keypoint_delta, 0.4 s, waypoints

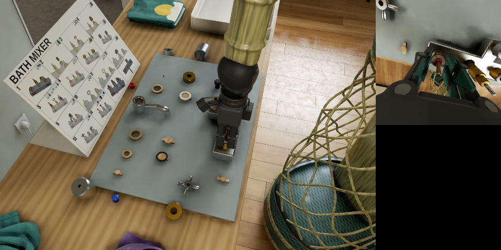R 110 707 538, 0 100 1, 26 -1 97, 33. Camera 797, 0 78 63, 100 0 0

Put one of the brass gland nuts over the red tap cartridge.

R500453499499500497501499505
